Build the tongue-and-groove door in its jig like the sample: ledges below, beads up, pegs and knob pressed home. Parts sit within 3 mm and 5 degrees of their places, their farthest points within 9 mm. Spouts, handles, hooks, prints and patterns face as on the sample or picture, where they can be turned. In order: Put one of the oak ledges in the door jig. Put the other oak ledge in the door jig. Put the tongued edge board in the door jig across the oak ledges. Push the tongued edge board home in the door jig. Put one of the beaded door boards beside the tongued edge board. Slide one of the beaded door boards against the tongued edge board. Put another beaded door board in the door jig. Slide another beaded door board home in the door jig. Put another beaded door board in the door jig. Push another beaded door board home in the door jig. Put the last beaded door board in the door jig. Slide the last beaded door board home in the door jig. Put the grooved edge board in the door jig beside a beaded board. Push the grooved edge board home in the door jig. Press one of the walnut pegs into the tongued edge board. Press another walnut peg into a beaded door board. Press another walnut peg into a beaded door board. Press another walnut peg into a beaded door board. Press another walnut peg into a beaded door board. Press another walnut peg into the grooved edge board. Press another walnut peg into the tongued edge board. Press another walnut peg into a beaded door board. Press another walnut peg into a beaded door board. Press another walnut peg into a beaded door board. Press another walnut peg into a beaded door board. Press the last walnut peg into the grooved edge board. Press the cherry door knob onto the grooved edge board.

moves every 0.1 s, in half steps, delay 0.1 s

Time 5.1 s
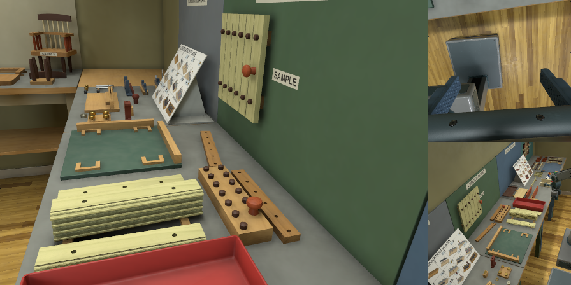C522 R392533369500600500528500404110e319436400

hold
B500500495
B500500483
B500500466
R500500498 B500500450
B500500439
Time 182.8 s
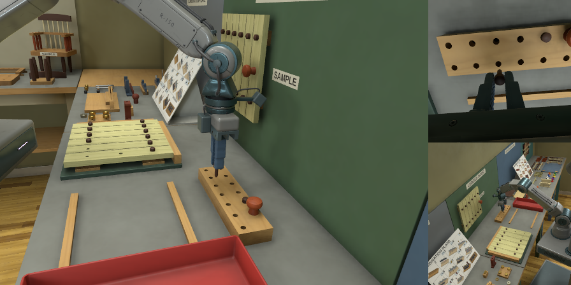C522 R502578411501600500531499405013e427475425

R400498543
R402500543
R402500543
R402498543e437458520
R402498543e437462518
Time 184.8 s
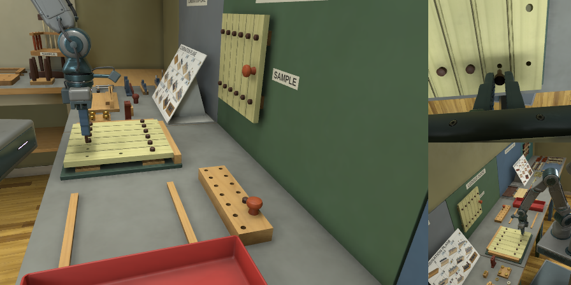C522 R416576448500600499531499405013e373442432

R500512500
R500524500
R502528501
R501526502
R500528500
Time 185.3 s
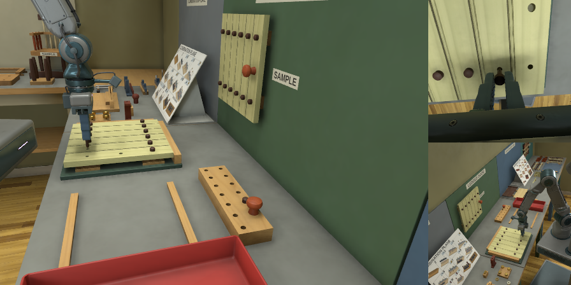C522 R416580448500600499531499405013e376444435

R500530500
R500526500
R500522500e517512514
R500522500e517514514
R500522500e518512511
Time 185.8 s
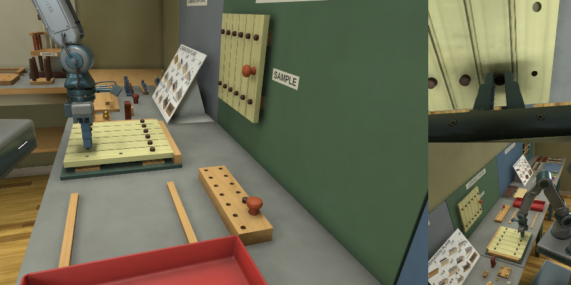C522 R416587448500600499531499405013e382448440

Re514508506
hold
hold
R500506500
R500500500
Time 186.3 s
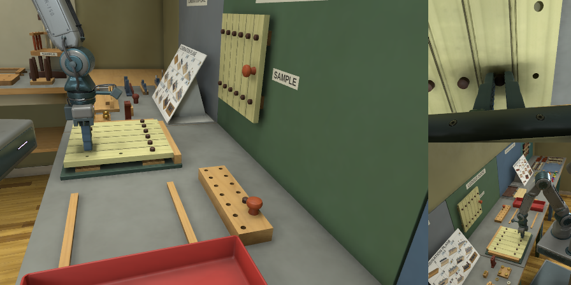C522 R416587448500600499531499405013e382448440

hold
R500498500500500500512
hold
hold
hold
R500498500
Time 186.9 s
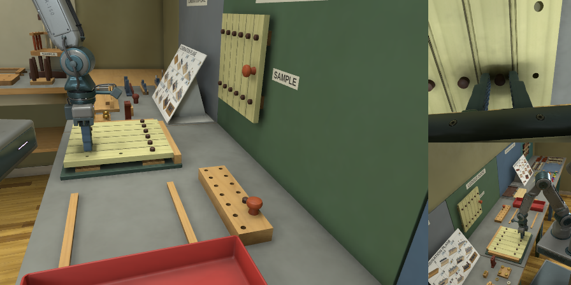C522 R416587448500600499531499405025e382448440

R502482499
R509468495500504500500
R536474481500512500500
R567490466500520500500
R589500454500526500500
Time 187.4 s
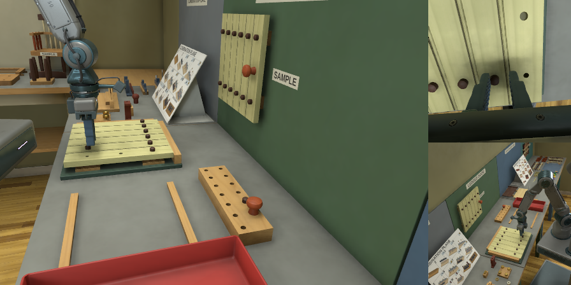C522 R422582446500600499526499403025e380446437

R594502450500528500500
R595502448500528500500e556526505
R598502449500526500500e556530507
R596502449500528500500
R596502449500528500500
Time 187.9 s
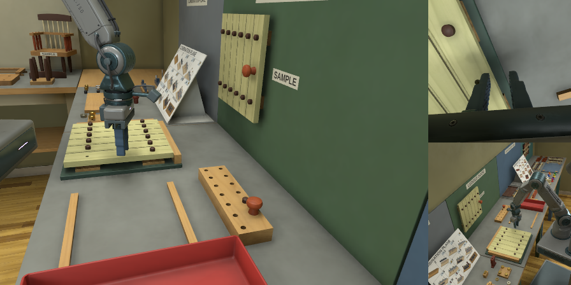C522 R449583431499600499498499400025e397453437

R596500449499528498500
R596500451499526498500
R596502451499526498500
R596502449500528500500
R596502449500528500500
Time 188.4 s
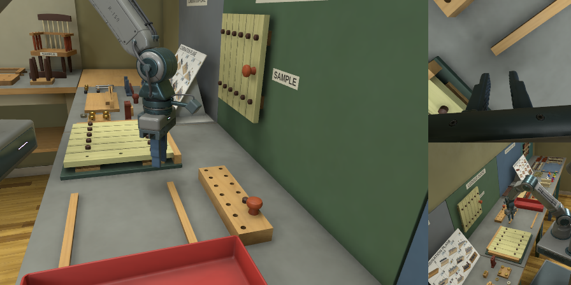C522 R475583418499600499473499404025e413464436

R596502449499528498500
R596502449499528498500
R596500449499528498500e559562481
R596500449499528498500e558566477
R594502452502526499500e558572469
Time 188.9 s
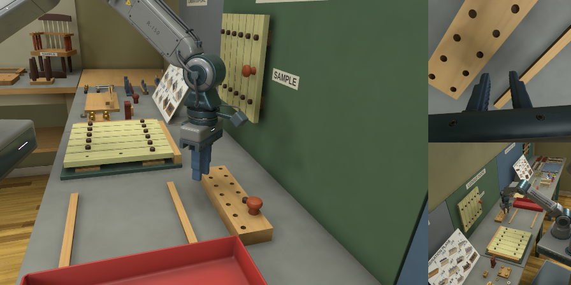C522 R498584407500600499451499413025e426477432

R591502453502526499500e555572459
R583502457499524498500
R563500467499518498500
R543500477499512498500
R521500488
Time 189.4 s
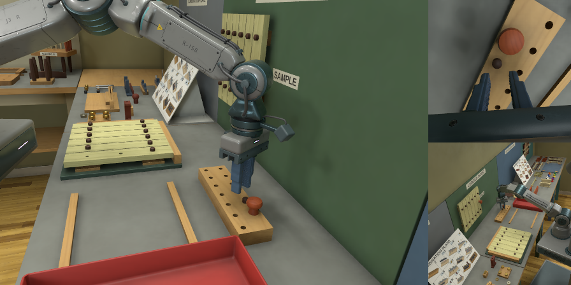C522 R519584396499600499435499424025e440495422

R507500496
hold
hold
R502512499
R502526501
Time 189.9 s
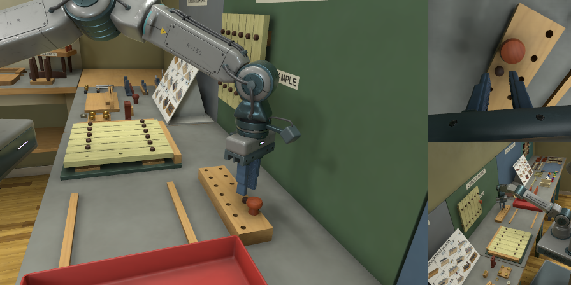C522 R521585395500600499434499425025e441498420

R500532500
R500528500
R500516500
hold
hold
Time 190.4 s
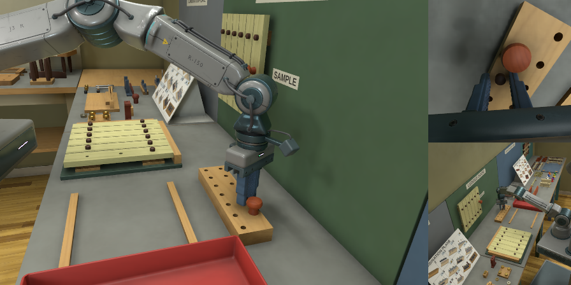C522 R521591395500600499434499425025e442501419

R498500501500500500475
hold
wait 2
R500498500
R500488500
R500474500
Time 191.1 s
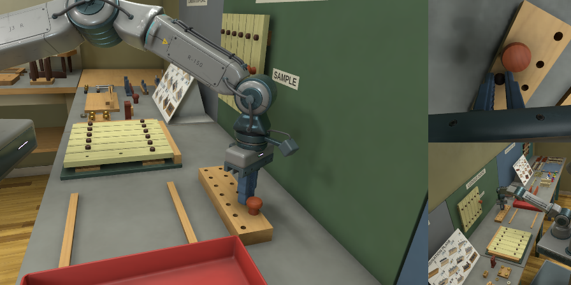C522 R521591395500600499434499425013e442501420

R500462500
R496456501
R481456506
R461458516
R435474527
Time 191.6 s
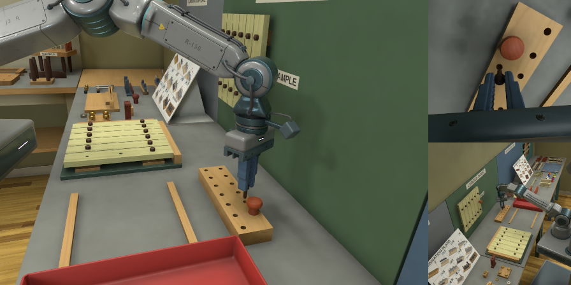C522 R518580396500600499434500425013e438491422

R415490537e447430553
R403498540e440432553
R402498543e439434543
R402498541e439438534
R401498541e438442530
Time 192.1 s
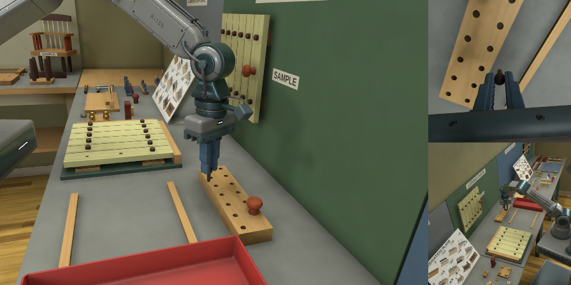C522 R495578406501600499434500425013e422472434

R401498541e437446527
R401498541e436450523
R403500540e434454517
R403498540e435456513
R403498540e434458509
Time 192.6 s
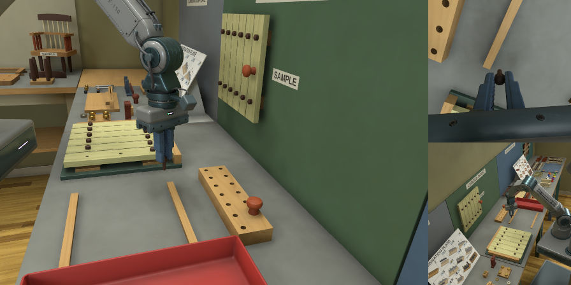C522 R469577416501600499434499425013e405459439

R401498541e433460507
R401500541501500502500e432464503
R403498540e431466499
R403498540e432468495
R403498540e433470492
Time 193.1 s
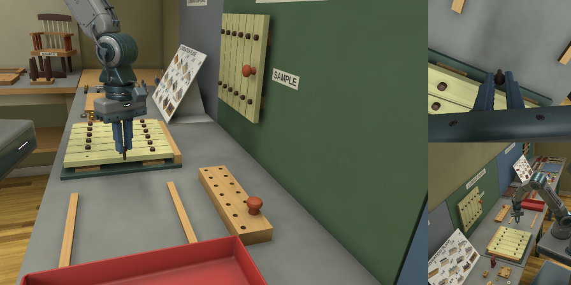C522 R446577426500600499433499425013e390451440

R409498537e437474489
R416498535e442478488
R435500527e457484489
R457500519e473490491
R479500508e486496496
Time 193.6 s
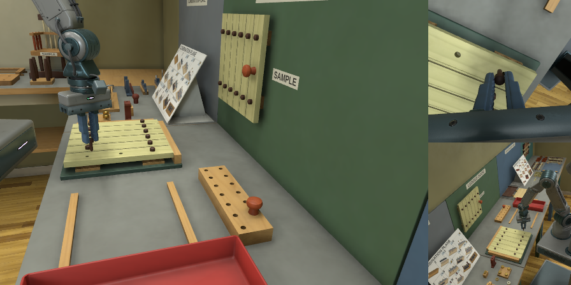C522 R422576436500600499433499425013e373444436

R492500502
hold
hold
R502512499
R502524501
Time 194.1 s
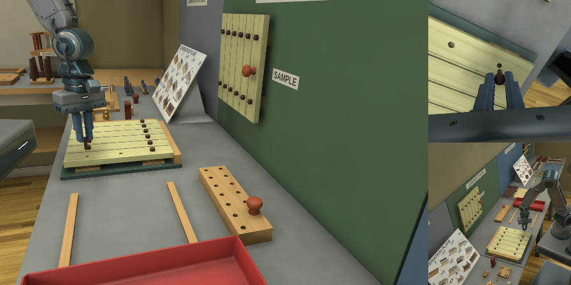C522 R420576436500600499433499425013e373444437

R502530501
R500528500502500499500
R500528500
R500528500
R500526500
